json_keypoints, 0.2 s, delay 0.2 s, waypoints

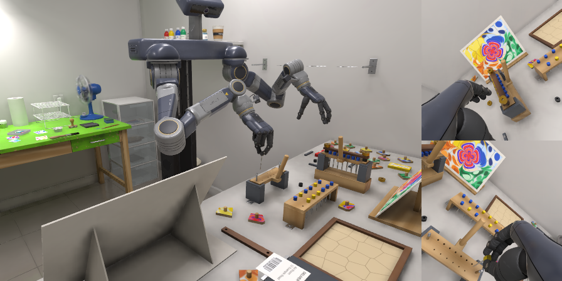R 435 -59 182, 1 0 -100, 100 2 1, 2, tips 15 39 124, 24 57 126, 6 54 125, -10 42 56, -22 42 51. L 462 270 249, 0 0 -100, -100 0 0, 96, tips 15 12 123, 21 -106 124, 4 -106 125, -13 -107 122, -28 -104 102. Base. Camera 958 -848 509, -67 68 -29, 71 70 -1
{"right": {"points": [434.1, -59.1, 302.0, 424.0, -59.0, 182.0, 446.1, -58.6, 182.1], "thumb": [15.0, 38.5, 124.1], "index": [23.5, 57.2, 125.6], "middle": [5.7, 54.0, 124.8], "ring": [-10.3, 41.9, 56.0], "little": [-22.0, 41.6, 50.8]}, "left": {"points": [461.7, 270.9, 369.2, 403.7, 270.3, 249.2, 519.7, 270.3, 249.2], "thumb": [15.1, 12.0, 123.1], "index": [21.1, -105.7, 124.2], "middle": [4.0, -106.2, 125.3], "ring": [-12.5, -106.9, 121.5], "little": [-28.1, -104.4, 102.2]}, "base": [0.0, 0.0, 0.000]}

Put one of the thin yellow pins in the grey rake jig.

{"right": {"points": [429.3, -57.5, 278.4, 419.6, -57.5, 158.4, 439.6, -57.1, 158.5], "thumb": [15.9, 47.4, 121.1], "index": [22.2, 51.3, 123.5], "middle": [5.9, 50.7, 123.2], "ring": [-9.7, 40.7, 57.3], "little": [-21.2, 40.6, 51.8]}, "left": {"points": [462.2, 270.9, 369.3, 404.2, 270.4, 249.3, 520.2, 270.4, 249.3]}, "base": [-0.3, -0.3, 0.000]}
